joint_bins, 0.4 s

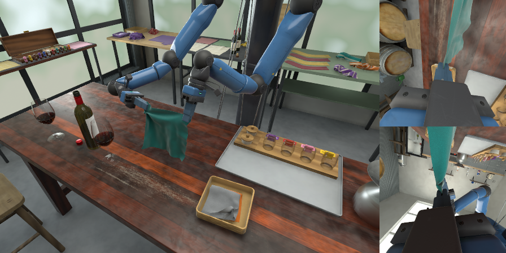R joints 24 37 45 81 -110 54, 599 -216 248, 5 99 -10, -91 0 -41, 2. L joints -27 24 102 -12 -101 -68, 595 7 267, 47 -1 -88, -88 -1 -47, 2. Torso joints 759. Base. Camera 1130 426 724, -64 -49 -59, -60 80 -1

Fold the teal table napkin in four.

128 128 129 128 128 129 12 128 128 128 128 128 128 15 124 128 128 128
